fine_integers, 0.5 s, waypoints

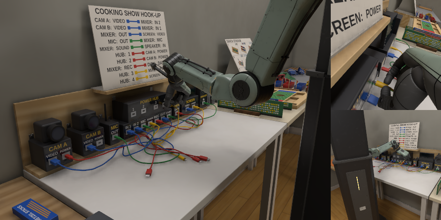R 187 -608 104, 22 -31 -92, -85 -52 -3, 0, tips 22 42 129, 25 66 131, 8 54 75, -14 52 67. Base. Camera 624 500 426, -33 -90 -27, -94 35 -1
18722,-60770,10394,25473,-14452,5293,0,2216,4235,12882,2460,6592,13111,837,5377,7460,-1360,5175,6694,0,0,0

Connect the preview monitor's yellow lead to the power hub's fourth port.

18975,-61119,10489,25468,-14443,5311,28,2500,5938,12028,2863,4895,11960,837,5377,7560,-1362,5171,6703,3,1,4
